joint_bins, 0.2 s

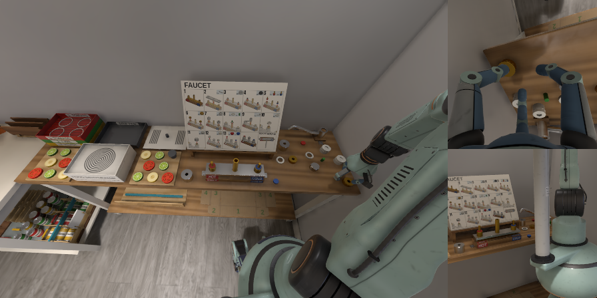R joints 50 28 116 3 28 -88, 265 -360 62, -2 -9 -100, 80 59 -7, 53, tips 0 -34 146, 30 18 146, -30 17 146. Torso joints 289. Base. Camera 43 201 689, 56 -6 -82, -12 -99 0

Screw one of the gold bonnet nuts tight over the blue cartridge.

135 137 118 127 128 133 96 128 128 128 128 128 128 128 128 128 128 128 128 128
